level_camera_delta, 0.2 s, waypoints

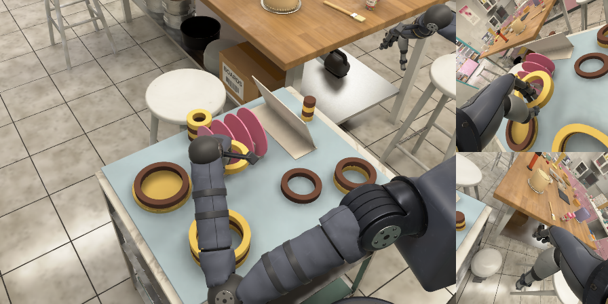R 532 866 1210, 0 100 0, -31 0 95, 96, tips 15 -12 123, 21 106 124, 4 106 125, -13 107 122, -28 104 102. L -11 916 789, 2 100 10, -18 10 -98, 11, tips 15 -33 124, 24 -59 126, 6 -60 125, -10 -42 56, -22 -42 51. Base. Camera 1128, 0 74 67, 100 0 0

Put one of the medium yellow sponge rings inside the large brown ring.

R500500500t500500500 L444507500496482501489t501491498i499506498m500505498r500500500l500500500
